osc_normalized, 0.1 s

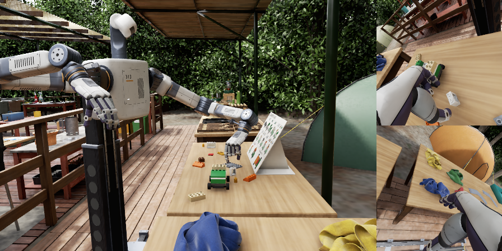R 359 -450 357, 0 0 -100, 100 0 0, 96, tips 15 -12 123, 21 106 124, 4 106 125, -13 107 122, -28 104 102. L 509 250 85, 0 0 -100, 41 91 -1, 38, tips 15 -10 124, 15 -83 126, 6 -44 74, -10 -40 66, -21 -39 59. Base. Camera 985 -1054 468, -48 87 -15, 88 48 -4

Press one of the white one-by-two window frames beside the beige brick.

[0.000, 0.000, 0.000, 0.000, 0.000, 0.000, -1.00, 0.000, 0.000, 0.000, 0.000, 0.000, 0.000, 0.000, 0.000, 0.000, 0.000, 0.000, 0.000, 0.000, 0.000, 0.000, 0.002, 0.001, -0.067, 0.000, 0.000, 0.003, 0.45, -0.001, 0.010, 0.000, 0.000, -0.007, 0.000, 0.000, 0.000, 0.000, 0.000, 0.000, 0.000, 0.002, -0.007, 0.000, 0.000, 0.000, 0.000]
